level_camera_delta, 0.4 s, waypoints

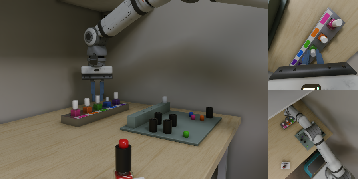R -136 158 851, 1 100 0, -99 1 -14, 18. Camera 225, 0 14 99, 100 -1 0

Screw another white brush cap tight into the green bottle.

R499501499500603500496
